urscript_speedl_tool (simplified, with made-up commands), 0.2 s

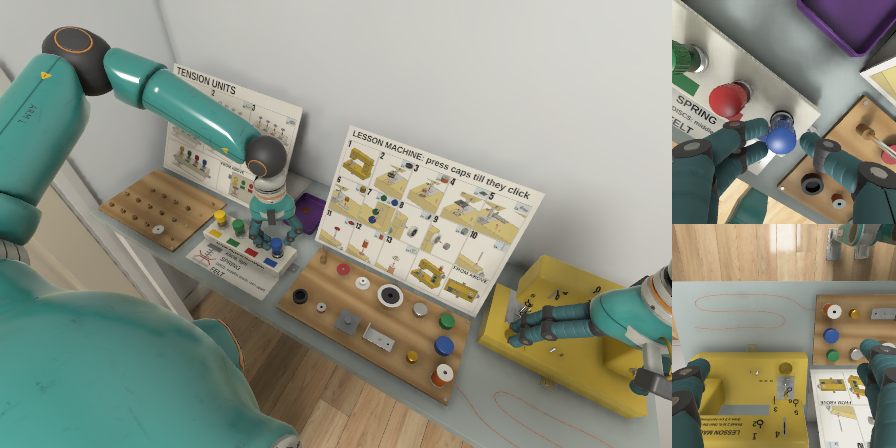R 339 411 142, 0 100 0, -90 0 44, 126, tips 0 -75 146, 12 74 147, -12 74 147. L -102 582 449, 0 100 0, 100 0 9, 27, tips 0 23 145, 12 -22 147, -12 -21 147. Base. Camera 656, 4 75 66, 100 -6 0

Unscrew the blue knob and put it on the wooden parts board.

right: speedl(in_tool([0.000, 0.000, 0.000, 0.00, 0.00, 0.00]), a=5)
right: rq_move(0)
right: set_thumb([0.000, 0.000, 0.000])
right: set_index([0.000, 0.000, 0.000])
right: set_middle([0.000, 0.000, 0.000])
left: speedl(in_tool([-0.005, -0.002, 0.000, 0.01, 0.00, 1.97]), a=5)
left: rq_move(201)
left: set_thumb([0.000, 0.000, 0.000])
left: set_index([0.000, 0.000, 0.000])
left: set_middle([0.000, 0.000, 0.000])
set_base([0.000, 0.000, 0.00])
